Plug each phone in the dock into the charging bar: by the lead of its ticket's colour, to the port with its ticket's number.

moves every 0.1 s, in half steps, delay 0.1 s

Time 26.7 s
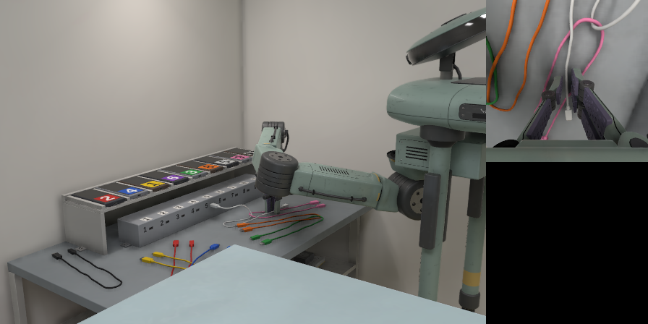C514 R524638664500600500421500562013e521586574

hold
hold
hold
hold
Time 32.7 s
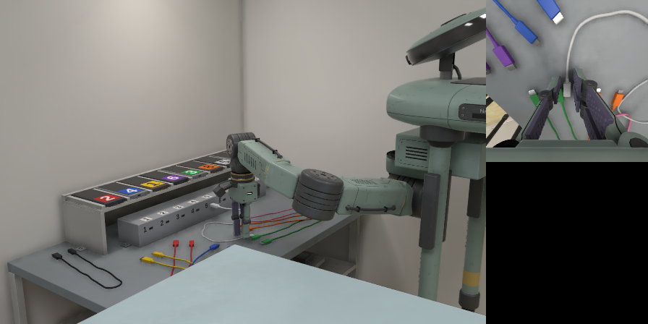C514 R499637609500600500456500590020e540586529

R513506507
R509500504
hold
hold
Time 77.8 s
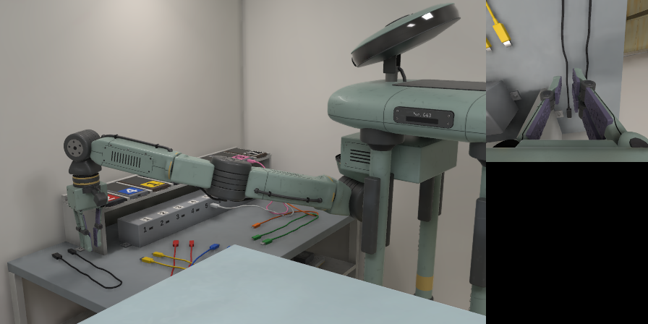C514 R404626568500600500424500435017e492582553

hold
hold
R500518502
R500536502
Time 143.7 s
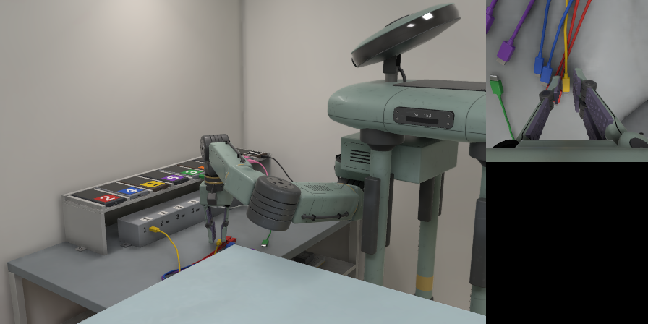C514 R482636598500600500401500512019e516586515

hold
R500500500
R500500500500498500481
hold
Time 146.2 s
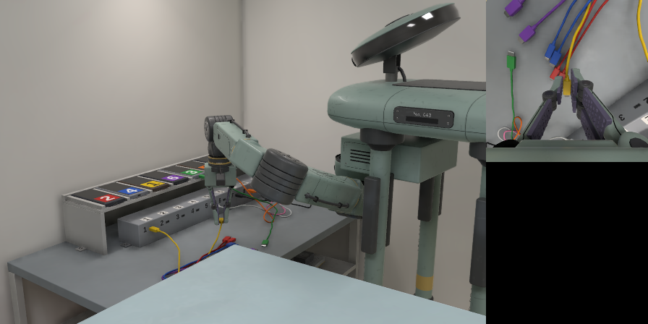C514 R486621604499600501401499488012e517570520

R485468558502464500500
R458468544502464500500
R439470528502466500500e471494541
R429472517504464501500e468510534
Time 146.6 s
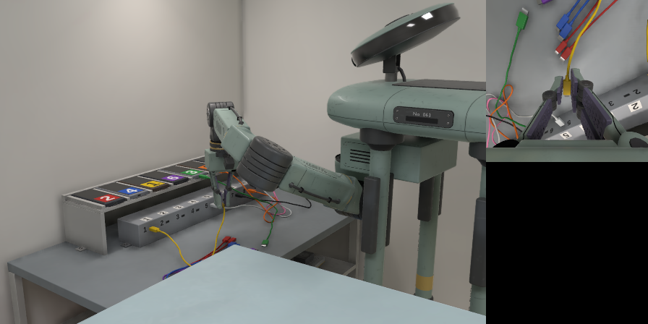C514 R483614614499600502406500465012e511567528

R426476511502464502500
R427476507502464502500
R427476507502466502500
R425478506501466504500
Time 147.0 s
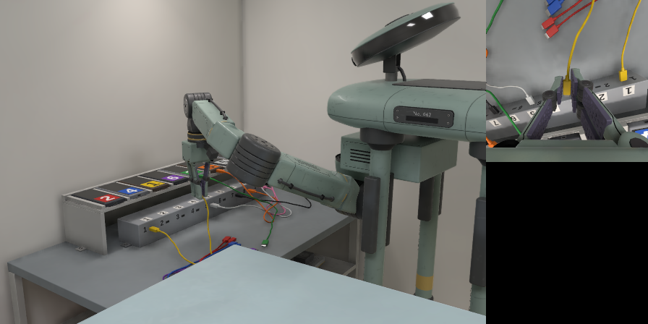C514 R468609617499600503419501441012e506567535

R427480509501466504500
R437494517502472502500e485490540
R450506522500480502500
R472506516500490502500
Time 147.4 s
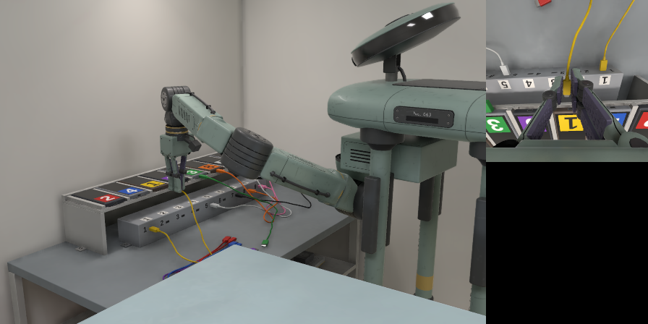C514 R452605619497600503436501423012e502565544

hold
hold
hold
R493502505
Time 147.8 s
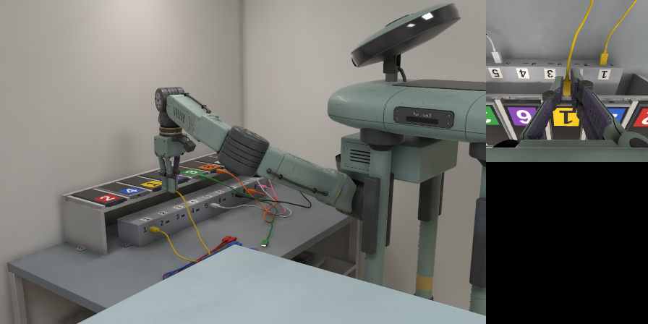C514 R449606621496600503440500420012e500565547

R488500510500498500500
R488500510
R490500508500500502500
R490500508
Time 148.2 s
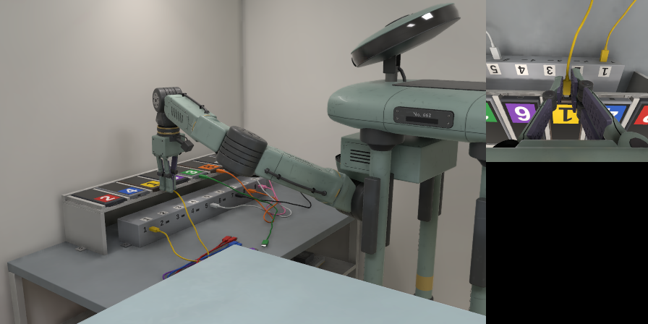C514 R447606623496600503440500420012e499566549

R490500508
R490500510
R487500512
R488500508
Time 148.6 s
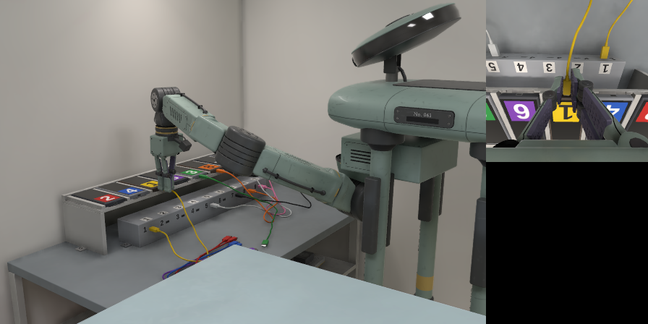C514 R445606624496600502440500420012e498566551

hold
R498500502
R505500497
R507500495
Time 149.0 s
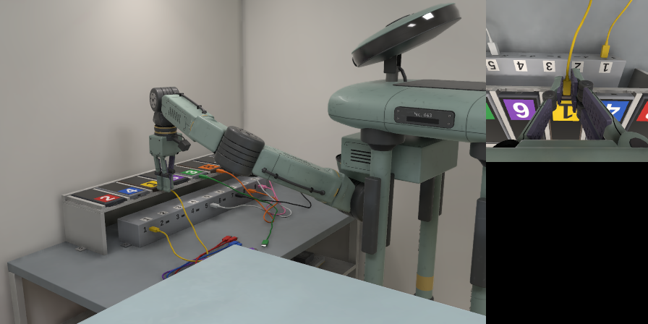C514 R445606624496600502440500420012e498566552

hold
R502498498
hold
R502498498500500498510
Re504492501
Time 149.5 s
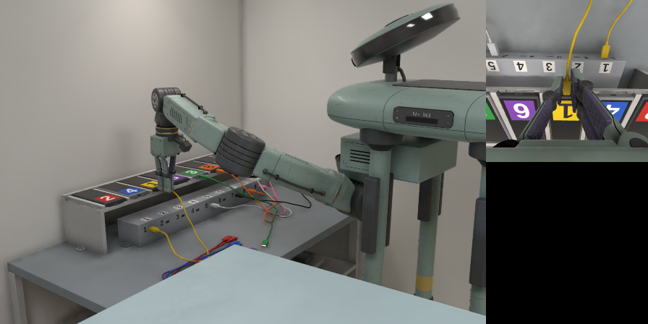C514 R445606624495600503440500420012e499566550

hold
hold
hold
hold
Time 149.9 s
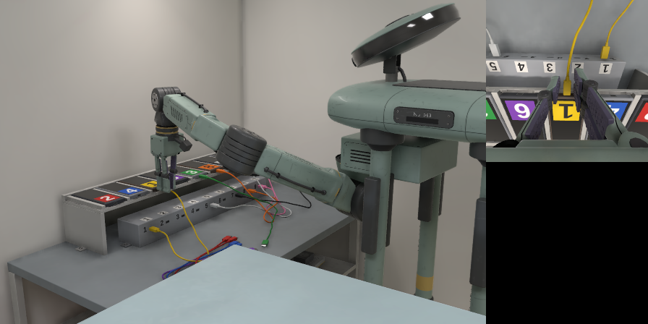C514 R445606624496600503440500420022e499565550

R512482492500508500500
R524466483500516500500
R534470477498524500500
R540482476498532500500
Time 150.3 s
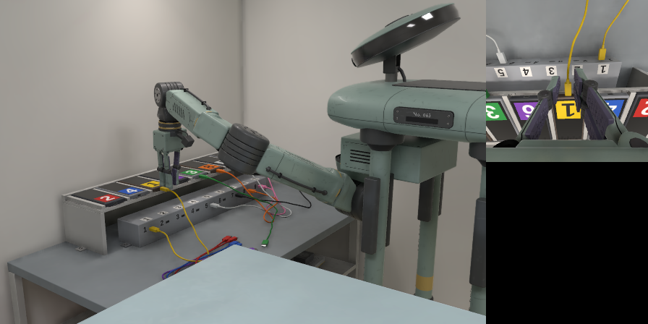C514 R450601621496600503432500427022e501564547

R542494476498536498500
R544500477498536498500e516506465
R544508475498538498500e516508463
R542512476498536500500e514514464
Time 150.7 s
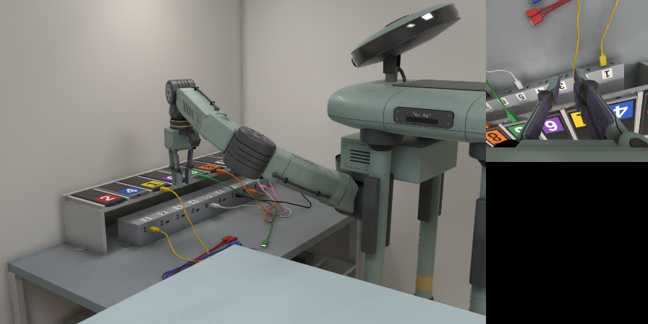C514 R458600616497600503416500446022e504565541

R540520478498536498500e509520467
R537528479498536498500e507526469
R532532482498536498500e506528471
R530536482498536500500e504532472
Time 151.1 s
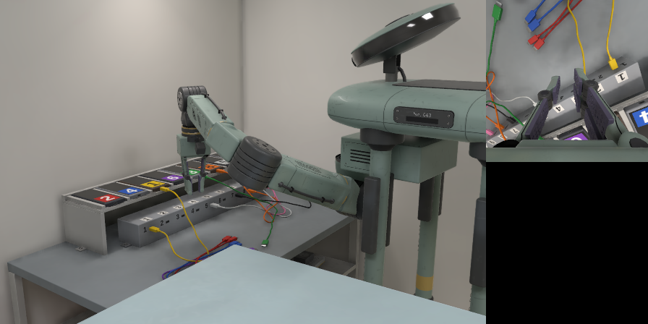C514 R468606611499600503403500474022e507571531

R530538482498536500500e504534472
R530538484498536498500e505530475
R528536484498536498500e507528477
R528536484498536500500e516514475
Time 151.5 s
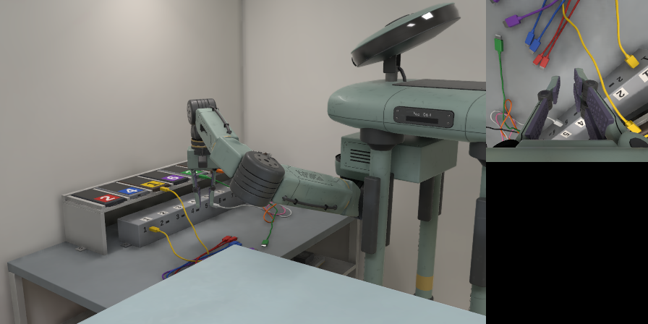C514 R474613607500600502400500498022e508576527

R530538484498536500500e522502472
R530538484498536500500e520506474
R528538484498536500500
R528540484500536500500
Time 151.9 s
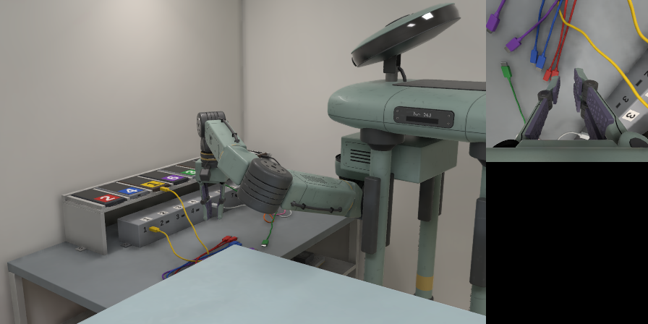C514 R481623603500600500404500529022e512580520

R523540489500530500500
R516538491498522500500
R507524495498512500500
hold
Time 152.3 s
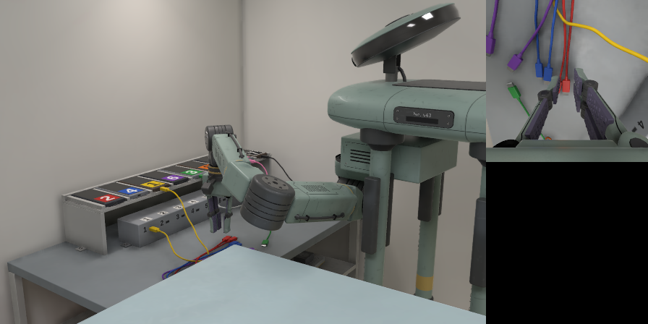C514 R484630601500600500411500545022e513586517

hold
hold
Re509478498
Re516454499
Re525438499
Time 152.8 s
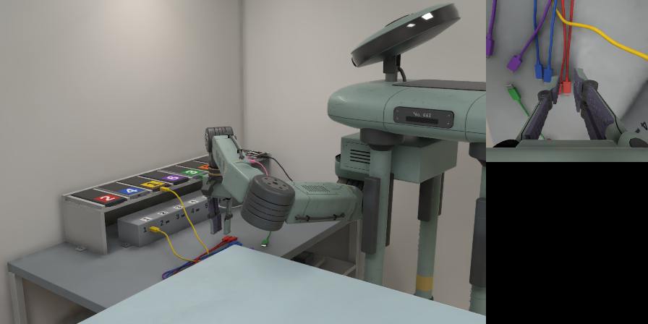C514 R484631601500600500411500546022e514582517

Re526438502
Re525440505
Re523450505
R500500500
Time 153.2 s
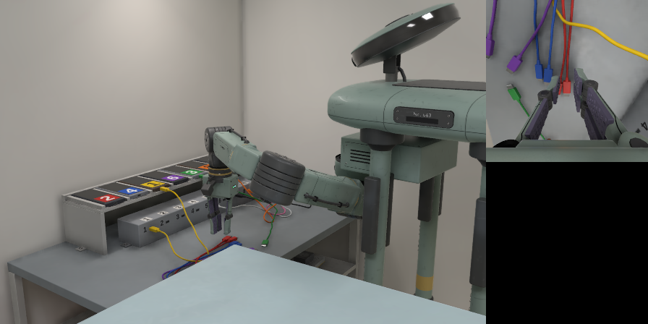C514 R484630601500600499411500546022e518572518

hold
hold
hold
R498518500500502500500e489526494
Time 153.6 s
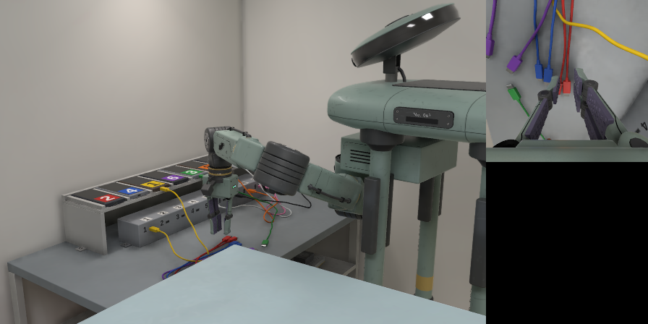C514 R484630601500600500411500545022e520568518

R494534499e479548491
R496534499
R500522500
R505510507
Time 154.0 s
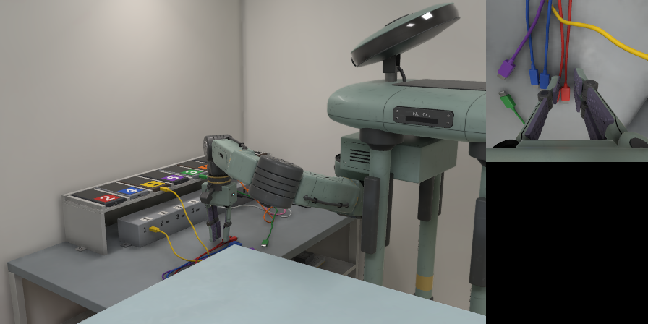C514 R484636601500600500411500546022e517575517

R507504516
R508500518
R509500516
R506500509
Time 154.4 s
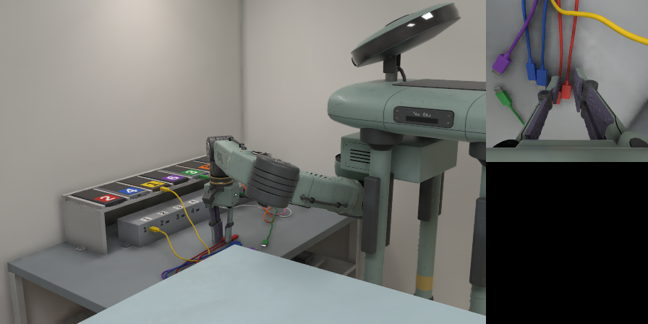C514 R485637604500600500411500546022e515575519

hold
hold
hold
R500502508500516500500
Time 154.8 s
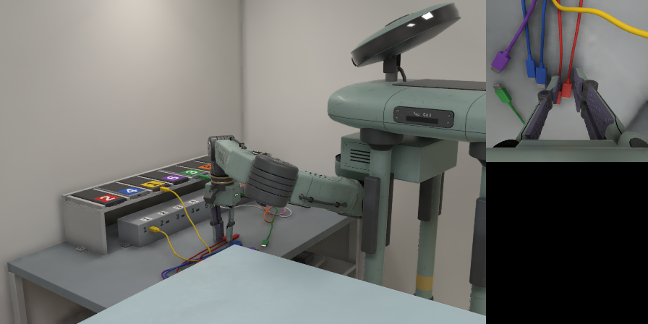C514 R486637605500600500411500546022e515575519

R499502512500528500478
R500502510500520500500
hold
R500500500
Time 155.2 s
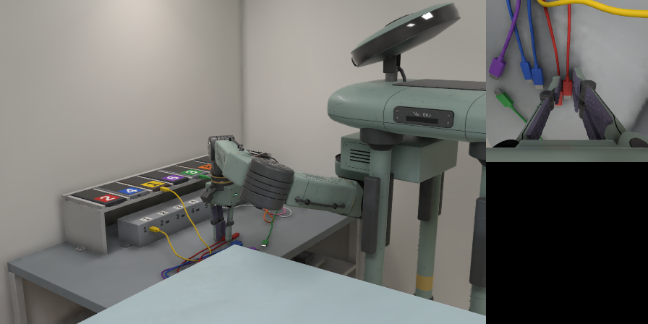C514 R486638607500600500419500558016e513577521

hold
hold
hold
hold
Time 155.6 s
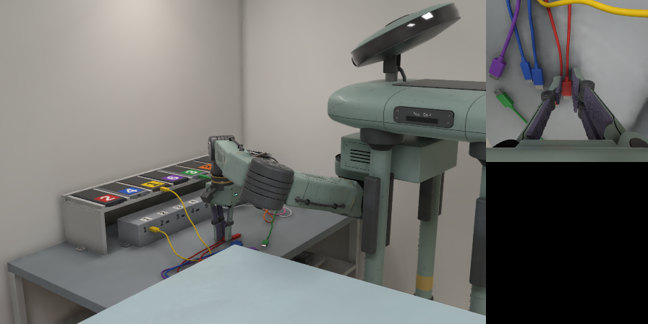C514 R486638607500600500418500558015e513577521

R500474500500498500500e508480502
R498446500500494500500e512470503
R492438498500482500500
R486444497500470498500e503486503
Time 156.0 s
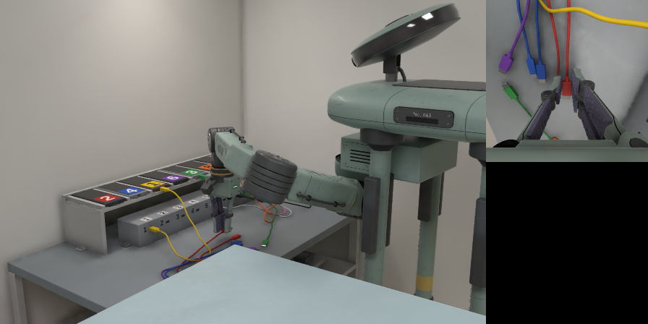C514 R485630607500600500416500555015e514574521

R481450494500464498500e495500503
R475452493500462500500
R469456491500464500500
R465458491500464500500
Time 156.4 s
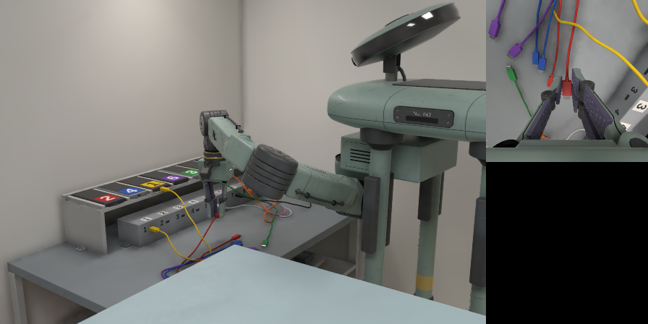C514 R480618605500600500404500527015e514570522

R461460490500464500500
R461462490500466500500e498490510
R459466489500464500500e490504510
R457470489500464502500e489500512
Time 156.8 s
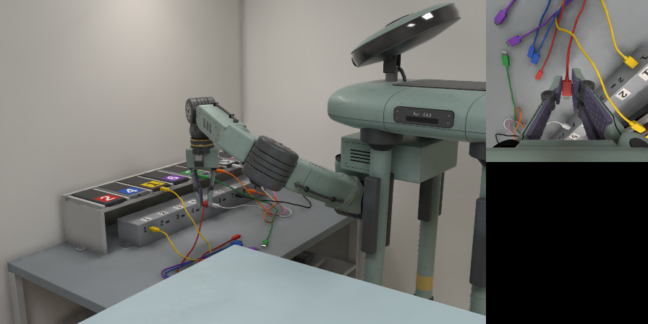C514 R471609603501600501400501500015e514568525

R452476486500464502500
R450482485500466500500e487500514
R448490485500464500500e481516512
R448500485500464502500
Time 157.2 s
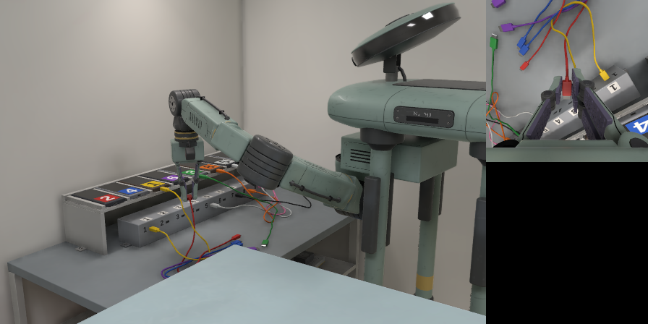C514 R460605599501600501404501473015e510568528

R453516488500466502500
R463532490500464502500
R478546495500464500500
R492552498500464500500
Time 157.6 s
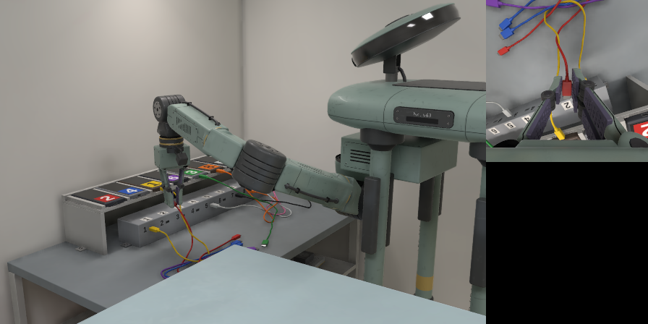C514 R452611597500600501415501448015e508571529

R499554504502464502500e502510490
R502552511502464502500e501506494
R505544526500464500500e492504507
R508536539500468500500e486502517
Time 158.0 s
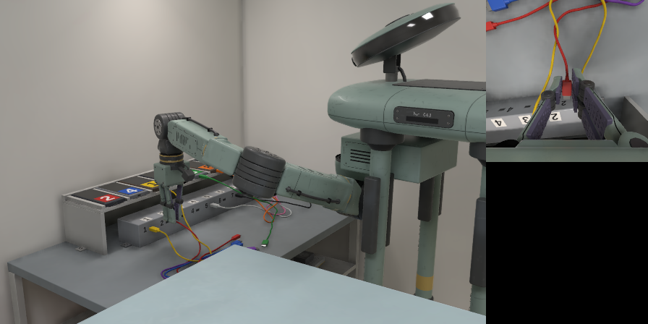C514 R452622599499600501430500428015e508573528

R510528547500482500500e483502523
R510522547e483504523
R507512532
R502504511
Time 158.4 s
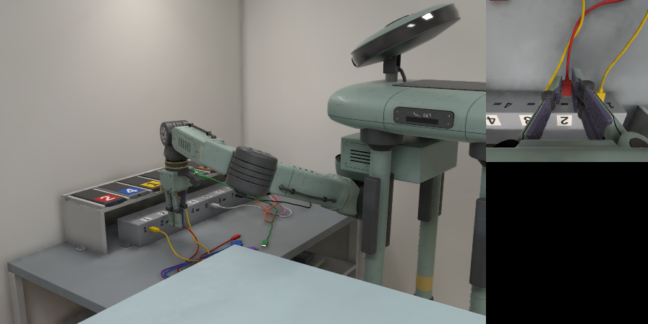C514 R454628609499600501439500421015e504573533

R500500502502498500500
hold
R500500500500500500500
R498500500
R493498503
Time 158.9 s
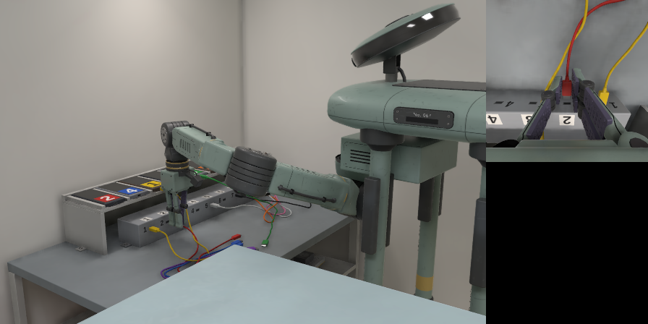C514 R454628609499600501439500421015e504574533

R488498508
R488500510
R490502510
R488500510
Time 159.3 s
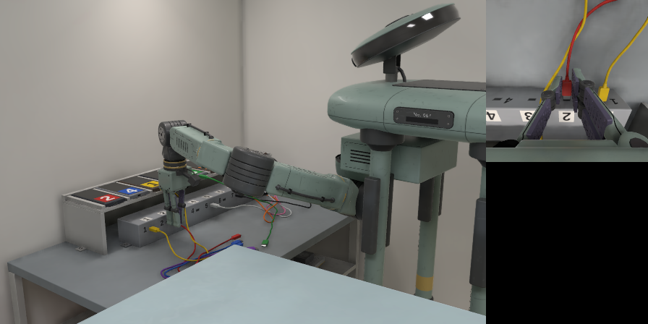C514 R452627611499600501439500421015e503574535

R488500510
R485500513
R483500515502498502500
R483500513
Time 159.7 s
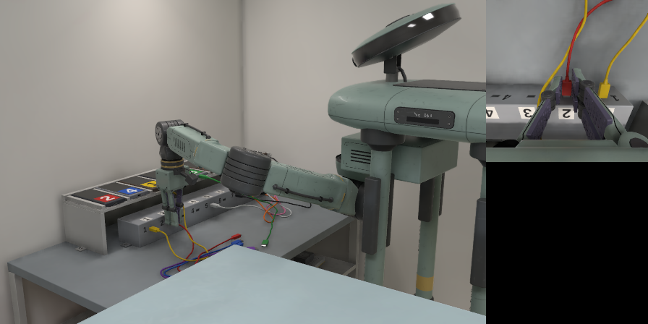C514 R451627612500600500439500421015e501574537

hold
R495500503
R502500498
R505500497e508492490
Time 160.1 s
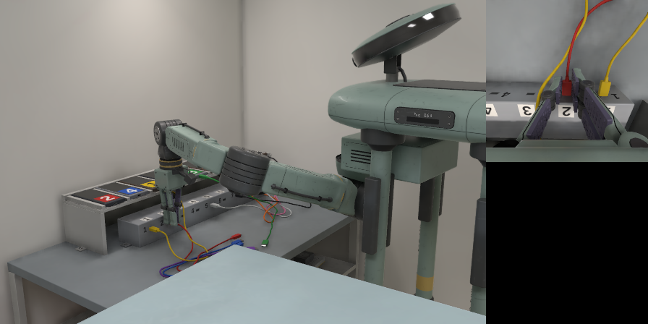C514 R450627612500600500440500420015e501574538

hold
hold
hold
R500500500500500500500
hold
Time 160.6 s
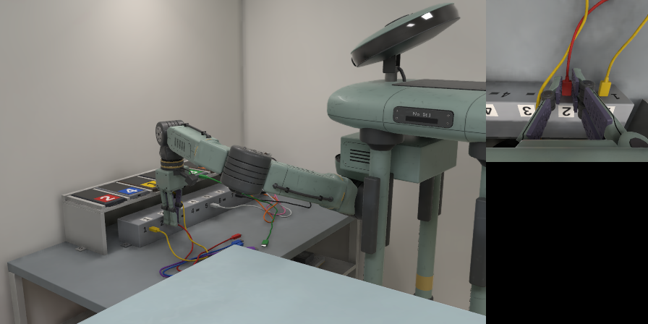C514 R450628612498600501440500420015e502574537

hold
hold
R500500498500500500510
hold
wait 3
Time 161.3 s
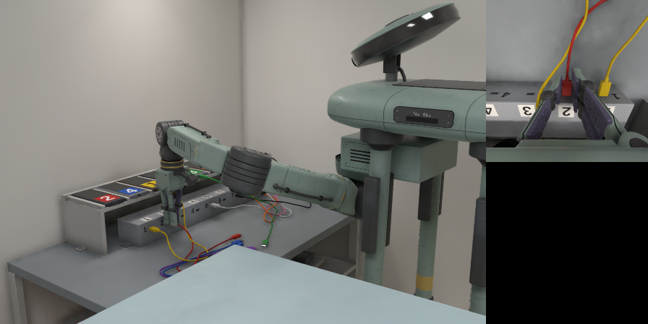C514 R450628612498600502440500420015e502574537

hold
hold
hold
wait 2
R509470494500500500504
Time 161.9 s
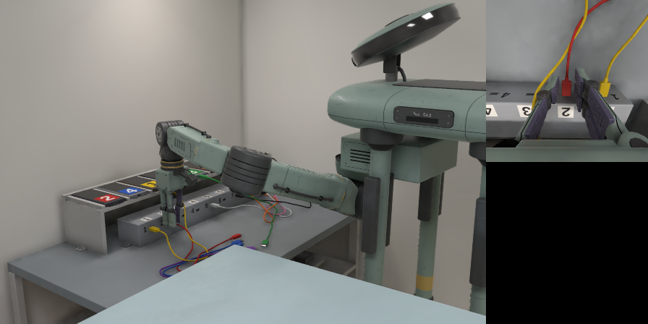C514 R450628612498600502440500420025e502574537

R519438488
R517412487e520458500
R509404494498498500500
R506418499498484498500e501478516
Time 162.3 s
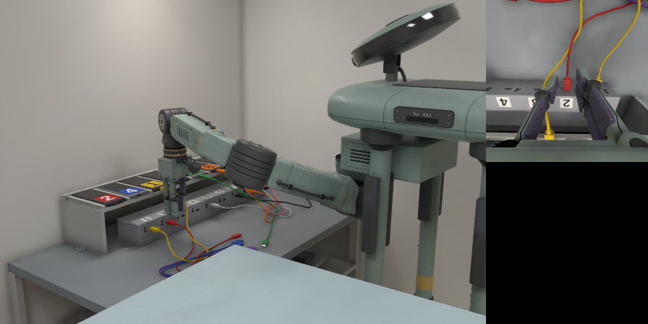C514 R453613610498600501440500420029e506566537

R508442500500468498500e498492510
R517466496500462500500e502496498
R532482495498462500500e504506489
R540500494500462500500e508508481
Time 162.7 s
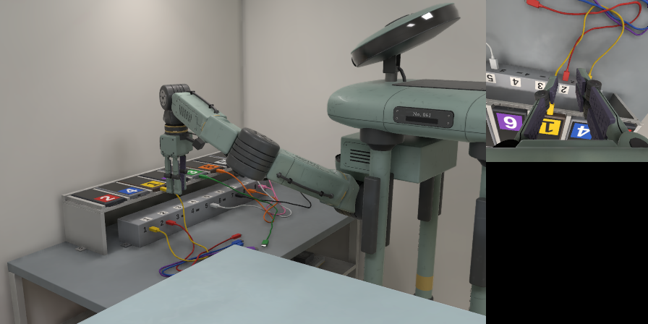C514 R457602609498600501460500408029e506566536

R542512495500462500500e518500475
R544518493500462498500e516502475
R546520494500462498500e507518475
R546522494500462498500e509516475
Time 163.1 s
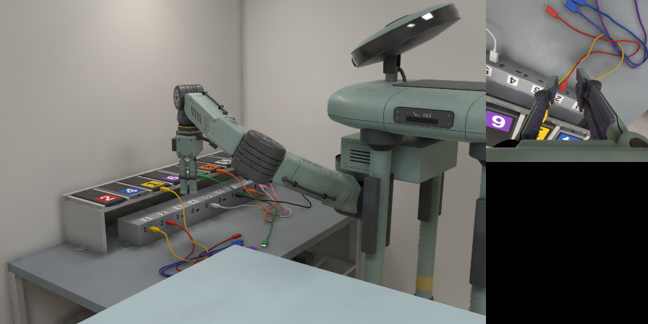C514 R466604608498600500488500401029e509567531

R544522493500462498500e517502477
R544518493500462498500
R544520493500462498500
R544522493500462498500e519500479
